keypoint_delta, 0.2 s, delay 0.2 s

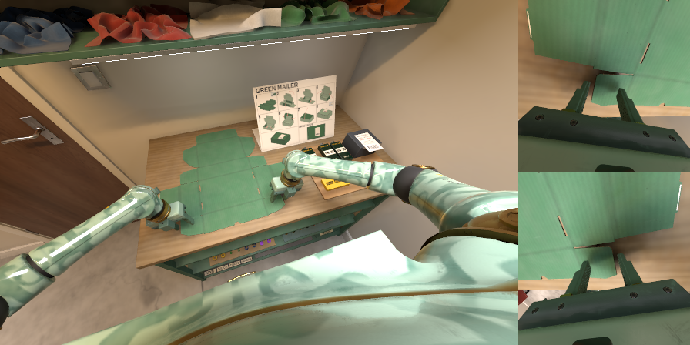R 83 626 333, -20 98 -7, 93 21 29, 50. L -276 625 225, 22 97 5, 93 -22 28, 50. Base. Camera 1515, 0 80 59, 100 0 0

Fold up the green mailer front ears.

R493488498475484493470500492 L509509502504498503505500503 B500500500
